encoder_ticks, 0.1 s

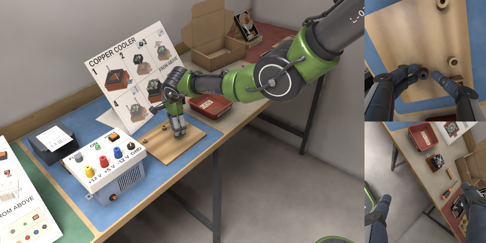R joints -14 -3 117 20 -113 31, 491 -80 217, 57 14 -81, 80 -30 51, 126, tips 0 -75 146, 12 74 147, -12 74 147. L joints 13 29 43 23 -40 141, 655 332 29, -5 2 -100, 98 -20 -5, 25, tips 0 21 146, 12 -20 147, -12 -20 147. Torso joints 826. Base. Camera -30 727 703, 66 -41 -63, -57 -82 -7
1884,2018,3374,2275,768,2405,126,0,-75,146,12,74,147,-12,74,147,2199,2379,2537,2310,1595,3655,25,0,21,146,12,-20,147,-12,-20,147,826,0,0,2048

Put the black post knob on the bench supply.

1884,2018,3374,2275,768,2405,126,0,-75,146,12,74,147,-12,74,147,2199,2379,2536,2311,1595,3654,19,0,16,146,12,-16,147,-12,-16,147,826,0,0,2048
